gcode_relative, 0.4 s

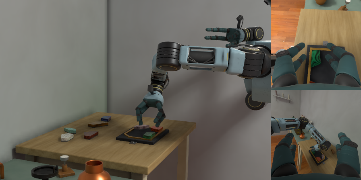R 334 32 427, 22 97 -7, 95 -20 23, 112, tips 19 -66 131, 19 66 131, -19 66 131, -19 -66 131. L 447 341 85, -28 59 -76, 90 43 0, 55, tips 19 36 132, 19 -36 131, -19 -36 131, -19 35 131. Base. Camera -593 1441 464, 70 -69 -16, -70 -71 1

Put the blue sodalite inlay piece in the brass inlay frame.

T2 G91 G1 X0.1 Y0.2 Z0.4 A0.0 B0.0 C0.0 S55.4
